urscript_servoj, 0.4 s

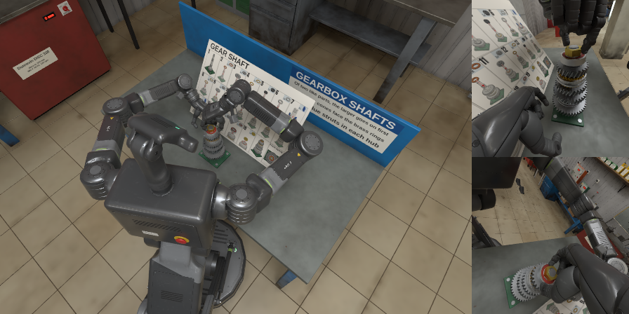R joints 83 38 -63 110 106 -79 -28, 381 -51 1003, 0 0 -100, -17 99 0, 22, tips 16 23 124, 15 77 126, 6 43 74, -10 40 66, -21 39 60. L joints 83 20 -87 62 128 -80 -44, 462 21 876, -51 0 -86, 1 100 0, 39, tips 16 -10 115, 15 -84 116, 6 -44 74, -10 -40 66, -22 -39 60. Torso joints 254. Base. Camera -265 -269 1924, 50 10 -86, 18 -98 -1
servoj([1.4447, 0.6562, -1.0983, 1.9243, 1.8484, -1.3808, -0.4874]) # right
rq_move(196) # right
set_thumb([0.016, 0.023, 0.124]) # right
set_index([0.015, 0.077, 0.126]) # right
set_middle([0.006, 0.043, 0.074]) # right
set_ring([-0.010, 0.040, 0.066]) # right
set_little([-0.021, 0.039, 0.060]) # right
servoj([1.4501, 0.3455, -1.5269, 1.0899, 2.2405, -1.3924, -0.7743]) # left
rq_move(151) # left
set_thumb([0.016, -0.010, 0.115]) # left
set_index([0.015, -0.084, 0.116]) # left
set_middle([0.006, -0.044, 0.074]) # left
set_ring([-0.010, -0.040, 0.066]) # left
set_little([-0.022, -0.039, 0.060]) # left
set_torso([0.254])
set_base([0.000, 0.000, 0.0000])

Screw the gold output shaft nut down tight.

servoj([1.4598, 0.5748, -1.1125, 1.8044, 1.8234, -1.3955, -0.5243]) # right
rq_move(202) # right
set_thumb([0.015, 0.022, 0.124]) # right
set_index([0.015, 0.070, 0.125]) # right
set_middle([0.006, 0.044, 0.074]) # right
set_ring([-0.010, 0.040, 0.065]) # right
servoj([1.4505, 0.3471, -1.5270, 1.0941, 2.2401, -1.3910, -0.7724]) # left
rq_move(150) # left
set_thumb([0.016, -0.009, 0.115]) # left
set_middle([0.006, -0.043, 0.074]) # left
set_little([-0.021, -0.039, 0.060]) # left
